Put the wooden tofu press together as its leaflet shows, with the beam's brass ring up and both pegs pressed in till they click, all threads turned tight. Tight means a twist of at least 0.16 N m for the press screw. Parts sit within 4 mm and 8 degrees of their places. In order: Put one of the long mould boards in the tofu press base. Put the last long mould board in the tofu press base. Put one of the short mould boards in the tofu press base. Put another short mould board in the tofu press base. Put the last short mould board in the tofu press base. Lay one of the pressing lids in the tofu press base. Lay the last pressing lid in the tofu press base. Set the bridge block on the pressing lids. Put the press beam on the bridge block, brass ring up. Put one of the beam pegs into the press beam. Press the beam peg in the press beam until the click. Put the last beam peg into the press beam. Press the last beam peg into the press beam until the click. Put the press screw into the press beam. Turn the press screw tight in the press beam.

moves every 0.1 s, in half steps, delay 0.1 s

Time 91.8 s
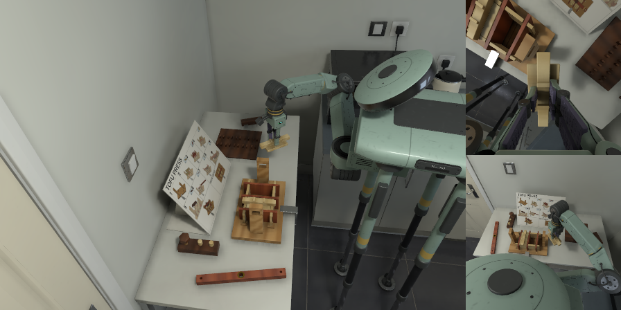C543 R529742527500600501462499592019e600710574

R456494401498534501500e404476479
R451508404498534501500e385504486
R454530415497532500500e384524489
R457552425498532501500e403524487
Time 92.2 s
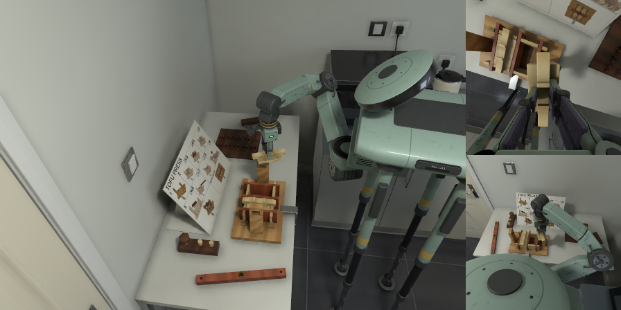C543 R520741506500600501486499599019e579704569

R464572442498532501500e425534493
R476580461498530501500e446542501
R487576480498522501500e472534506
R494560492500514503500e490520507
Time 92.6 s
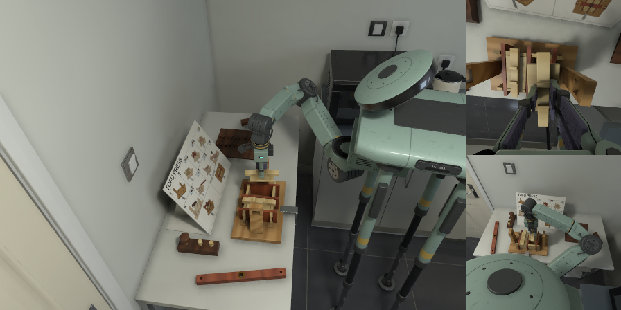C543 R513755493501600501510499600019e561711566

R498542497e498514507
R497524500
R498510501
R500504500
